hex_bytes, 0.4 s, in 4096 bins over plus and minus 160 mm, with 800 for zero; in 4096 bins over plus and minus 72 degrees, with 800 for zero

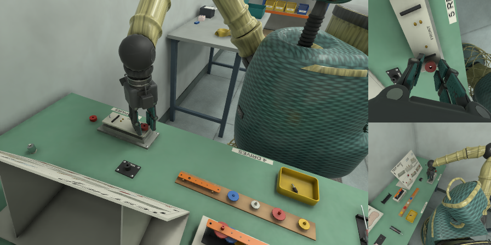R -102 442 509, 0 100 0, 86 0 51, 34. Camera 1329, 4 64 76, 100 -6 0

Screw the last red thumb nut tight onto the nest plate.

80D7F86A58008007E3B1B
